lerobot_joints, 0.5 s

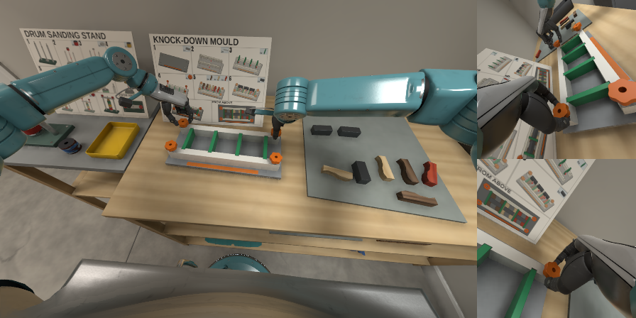R joints 104 25 -104 103 53 -82 101, 559 -97 897, 0 0 -100, 96 -28 0, 17, tips 14 24 124, 15 68 125, 7 45 63. L joints 91 47 -85 75 113 -62 -52, 584 235 898, 0 0 -100, -32 95 0, 17, tips 16 -25 124, 15 -68 125, 7 -45 63. Torso joints 247. Base. Camera 164 5 1290, 57 4 -82, 7 -100 0
{"right_j1.pos": 103.8, "right_j2.pos": 24.7, "right_j3.pos": -104.4, "right_j4.pos": 103.0, "right_j5.pos": 52.9, "right_j6.pos": -81.9, "right_j7.pos": 101.2, "right_grip.pos": 18, "right_thumb_x.pos": 13.8, "right_thumb_y.pos": 24.2, "right_thumb_z.pos": 123.8, "right_index_x.pos": 15.0, "right_index_y.pos": 67.9, "right_index_z.pos": 124.8, "right_middle_x.pos": 6.7, "right_middle_y.pos": 44.7, "right_middle_z.pos": 62.6, "left_j1.pos": 90.8, "left_j2.pos": 47.3, "left_j3.pos": -84.6, "left_j4.pos": 75.1, "left_j5.pos": 112.7, "left_j6.pos": -61.6, "left_j7.pos": -51.9, "left_grip.pos": 18, "left_thumb_x.pos": 15.9, "left_thumb_y.pos": -24.6, "left_thumb_z.pos": 124.4, "left_index_x.pos": 14.9, "left_index_y.pos": -68.4, "left_index_z.pos": 125.2, "left_middle_x.pos": 6.5, "left_middle_y.pos": -45.2, "left_middle_z.pos": 62.7, "t1.pos": 247.4, "forward.pos": 0.0, "left.pos": 0.0, "turn_left.pos": 0.0}

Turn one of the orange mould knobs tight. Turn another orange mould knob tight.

{"right_j1.pos": 101.1, "right_j2.pos": 11.7, "right_j3.pos": -101.2, "right_j4.pos": 86.4, "right_j5.pos": 62.9, "right_j6.pos": -103.2, "right_j7.pos": 128.6, "right_grip.pos": 2, "right_thumb_x.pos": 18.8, "right_thumb_y.pos": 48.2, "right_thumb_z.pos": 116.8, "right_index_x.pos": 18.1, "right_index_y.pos": 45.7, "right_index_z.pos": 117.5, "right_middle_x.pos": 6.7, "right_middle_y.pos": 44.7, "right_middle_z.pos": 62.9, "left_j1.pos": 91.8, "left_j2.pos": 28.8, "left_j3.pos": -81.3, "left_j4.pos": 42.5, "left_j5.pos": 118.2, "left_j6.pos": -93.7, "left_j7.pos": -99.0, "left_grip.pos": 3, "left_thumb_x.pos": 16.8, "left_thumb_y.pos": -41.3, "left_thumb_z.pos": 119.4, "left_index_x.pos": 18.0, "left_index_y.pos": -51.1, "left_index_z.pos": 120.3, "left_middle_x.pos": 6.5, "left_middle_y.pos": -44.4, "left_middle_z.pos": 63.2, "t1.pos": 247.2, "forward.pos": 0.0, "left.pos": -0.1, "turn_left.pos": 0.0}
